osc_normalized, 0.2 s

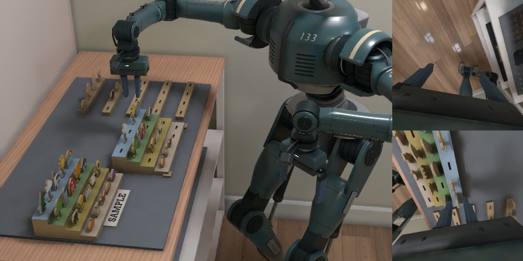R 428 -372 155, 0 1 -100, 67 -74 -1, 26. L 369 282 130, 0 0 -100, 0 -100 0, 110. Base. Camera 1393 1149 1129, -53 -66 -53, -77 64 -2

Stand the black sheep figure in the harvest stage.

[-0.091, -0.353, 0.000, 0.000, 0.000, 0.000, 0.53, 0.000, 0.000, 0.000, 0.000, 0.000, 0.000, -1.00, 0.000, 0.000, 0.000]
